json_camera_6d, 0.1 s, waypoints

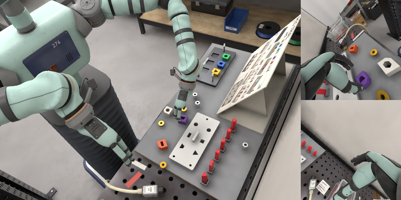R -85 121 568, 17 61 77, 75 43 -51, 81, tips 13 -10 103, 18 89 104, 3 89 105. L 128 51 945, 17 61 78, 41 -76 50, 49, tips 12 -9 104, 18 -70 105, 4 -70 105. Base. Camera 866, -18 -61 -78
{"right": {"position": [-0.085, 0.121, 0.568], "rotation": [0.640, -0.667, 0.380, 0.748, 0.429, -0.506], "gripper": 0.081, "thumb": [0.013, -0.010, 0.103], "index": [0.018, 0.089, 0.104], "middle": [0.003, 0.089, 0.105]}, "left": {"position": [0.128, 0.051, 0.945], "rotation": [-0.894, -0.236, 0.381, 0.415, -0.760, 0.500], "gripper": 0.049, "thumb": [0.012, -0.009, 0.104], "index": [0.018, -0.070, 0.105], "middle": [0.004, -0.070, 0.105]}, "base": [0.000, 0.000, 0.000]}

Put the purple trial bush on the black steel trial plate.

{"right": {"position": [-0.085, 0.121, 0.568], "rotation": [0.640, -0.668, 0.379, 0.748, 0.431, -0.504], "gripper": 0.081, "thumb": [0.013, -0.010, 0.103], "index": [0.018, 0.089, 0.104], "middle": [0.003, 0.089, 0.105]}, "left": {"position": [0.133, 0.062, 0.961], "rotation": [-0.898, -0.228, 0.377, 0.405, -0.764, 0.503], "gripper": 0.049, "thumb": [0.012, -0.008, 0.104], "index": [0.018, -0.070, 0.105], "middle": [0.004, -0.070, 0.105]}, "base": [0.000, -0.001, 0.000]}
